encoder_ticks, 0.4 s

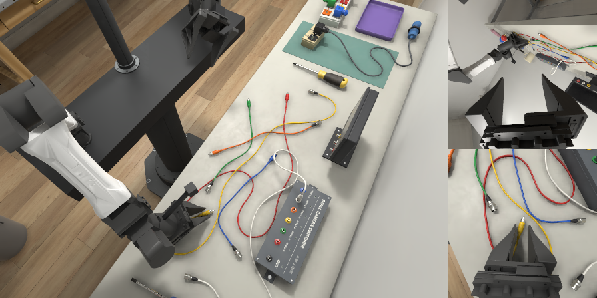R joints -12 34 115 17 57 109, 486 -257 819, 32 49 -81, 89 -45 7, 24. L joints 36 -41 160 -10 71 33, 250 65 982, 53 -79 -31, 53 60 -60, 75. Camera 653 -348 1511, -30 36 -88, 81 58 -4
1916,2432,3351,2244,2695,3283,24,2460,1583,3871,1934,2858,2421,75

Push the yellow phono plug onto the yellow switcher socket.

1911,2438,3343,2228,2666,3270,0,2460,1583,3871,1934,2858,2421,75
